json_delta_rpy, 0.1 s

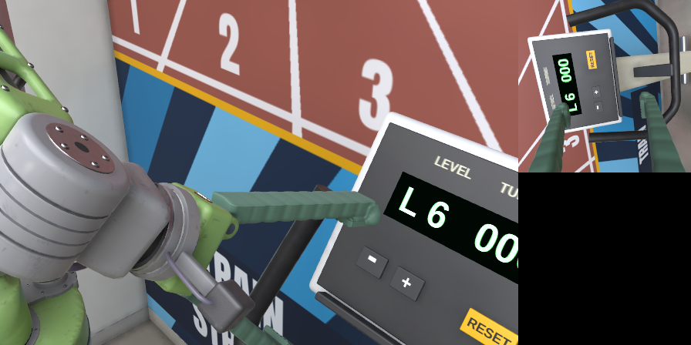R 565 237 1462, 1 78 -63, 0 -63 -78, 140. Camera 878 -110 1850, -66 56 -49, 65 76 -1

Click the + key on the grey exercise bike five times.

{"done": true}
